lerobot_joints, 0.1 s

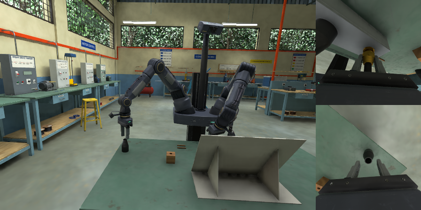R joints 24 46 -33 80 13 45 -5, 418 -551 106, 0 0 -100, -74 -67 0, 50. L joints -16 63 0 85 4 56 50, 417 -18 105, -41 -26 -87, 54 -84 0, 34. Torso joints 590. Base. Camera 1428 -295 515, -98 -5 -19, -6 100 3
{"right_j1.pos": 23.5, "right_j2.pos": 45.6, "right_j3.pos": -33.3, "right_j4.pos": 80.0, "right_j5.pos": 13.2, "right_j6.pos": 45.1, "right_j7.pos": -5.4, "right_grip.pos": 46, "left_j1.pos": -16.2, "left_j2.pos": 62.8, "left_j3.pos": 0.0, "left_j4.pos": 85.5, "left_j5.pos": 4.4, "left_j6.pos": 55.9, "left_j7.pos": 49.9, "left_grip.pos": 31, "t1.pos": 589.8, "forward.pos": 0.0, "left.pos": 0.0, "turn_left.pos": 0.0}

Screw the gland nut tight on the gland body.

{"right_j1.pos": 23.5, "right_j2.pos": 45.6, "right_j3.pos": -33.3, "right_j4.pos": 79.9, "right_j5.pos": 13.2, "right_j6.pos": 45.1, "right_j7.pos": -5.4, "right_grip.pos": 46, "left_j1.pos": -16.5, "left_j2.pos": 63.4, "left_j3.pos": 0.1, "left_j4.pos": 84.5, "left_j5.pos": 3.6, "left_j6.pos": 57.1, "left_j7.pos": 49.0, "left_grip.pos": 0, "t1.pos": 589.7, "forward.pos": 0.0, "left.pos": 0.0, "turn_left.pos": 0.0}
